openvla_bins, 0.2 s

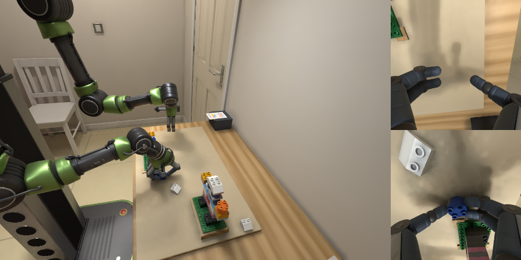R -135 196 756, -8 75 65, -96 11 -25, 25, tips 0 -21 130, 12 22 131, -12 21 131. L -126 -12 971, -4 84 55, -3 -55 84, 48, tips 0 33 129, 12 -32 130, -12 -32 131. Base. Camera 601, 5 -84 -55

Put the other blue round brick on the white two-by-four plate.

128 127 127 128 128 128 18 128 137 123 128 123 125 128 124 125 128 128 128 128 128 128 97 128 128 128 128 128 128 128 128 128 128 128 128
